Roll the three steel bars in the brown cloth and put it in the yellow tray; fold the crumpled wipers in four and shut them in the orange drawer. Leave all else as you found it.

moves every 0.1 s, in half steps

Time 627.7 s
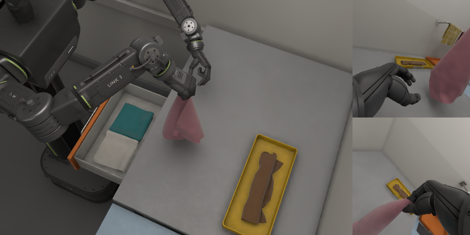C562 R505728392500600500597500476000t513532606i520540605m506542606r491536547l482535543e419696355 L517790444462553425411500546027t512480605i520441606m505441605r492466555l482467550e468746544

hold
hold
hold
hold
hold
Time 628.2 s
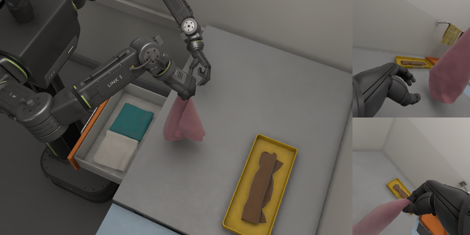C562 R505728392500600500597500476000t513532606i520540605m506542606r491536547l482535543e419696355 L517790444462553425411500546027t512480605i520441606m505441605r492466555l482467550e468746544

hold
hold
hold
hold
hold
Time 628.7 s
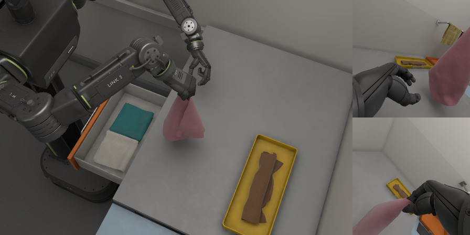C562 R505728392500600500597500476000t513532606i520540605m506542606r491536547l482535543e419696355 L517790444462553425411500546027t512480605i520441606m505441605r492466555l482467550e468746544

hold
hold
hold
hold
hold
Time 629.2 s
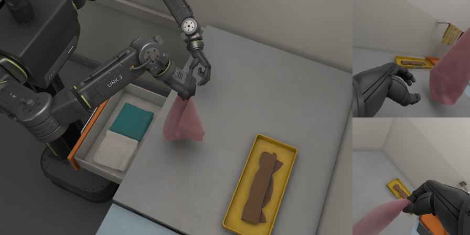C562 R505728392500600500597500476000t513532606i520540605m506542606r491536547l482535543e419696355 L517790444462553425411500546027t512480605i520441606m505441605r492466555l482467550e468746544

hold
hold
hold
hold
hold
R497498497502508499500
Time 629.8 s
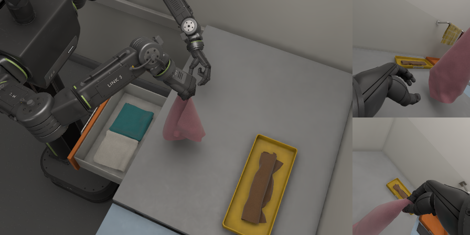C562 R505728392500600500597500476000t513532606i520540605m506542606r491536547l482535543e419696355 L517790444462553425411500546027t512480605i520441606m505441605r492466555l482467550e468746544

R496498495503516497500e498488507
R495498491505526496500e495476512
R495498489507534494500e490466515
R495498489509540493500e492462523
R496498487509544493500e491460527
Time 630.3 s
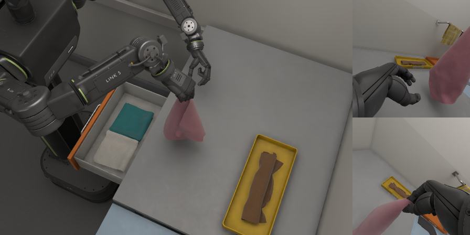C562 R505728391503600504591499458000t513532606i520540605m506542606r491536547l482535543e418691357 L517790444462553425411500546027t512480605i520441606m505441605r492466555l482467550e468746544

R496498487509546493500e494460531
R496498487509546493500e495462535
R496498487509546493500e496462537
R496498487509546493500e497464540
R496498487509546493500e499468540
